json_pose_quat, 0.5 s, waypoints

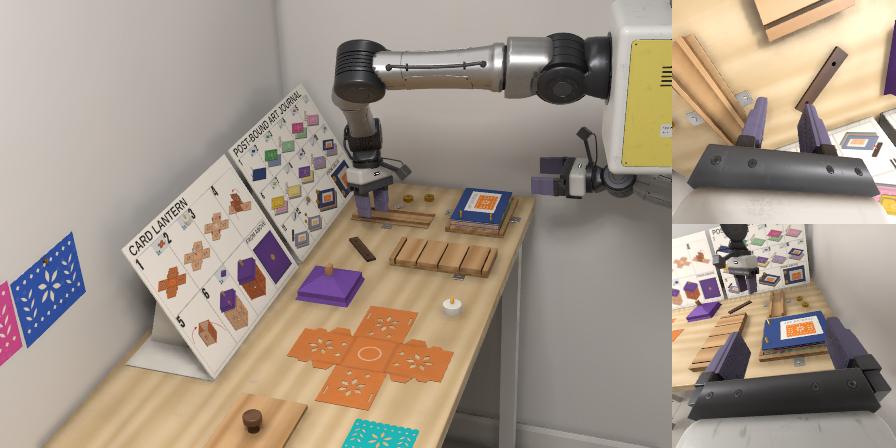R 323 251 950, 21 98 -6, 98 -21 0, 94. L 254 628 894, -18 -8 -98, -74 66 8, 40. Base. Camera -1720 342 1937, 86 16 -47, 15 -99 -6
{"right": {"position": [0.323, 0.251, 0.950], "rotation": [0.428, -0.567, -0.459, -0.534], "gripper": 0.094}, "left": {"position": [0.254, 0.628, 0.894], "rotation": [0.102, 0.411, -0.906, 0.001], "gripper": 0.040}, "base": [0.000, 0.000, 0.000]}

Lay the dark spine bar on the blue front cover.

{"left": {"position": [0.221, 0.663, 0.882], "rotation": [0.005, 0.261, -0.965, 0.000]}}
